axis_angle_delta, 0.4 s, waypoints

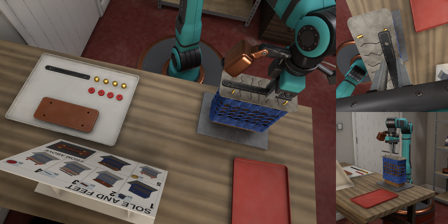R 500 197 296, 0 0 -100, 99 -17 0, 19. Base. Camera 823 -95 826, -41 2 -91, -6 100 5

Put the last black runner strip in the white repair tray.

position: -3.0 -15.5 0.5; rotation: -0.87 -0.41 -0.29 0.2; gripper: 0.0
base: 0.0 0.0 0.0
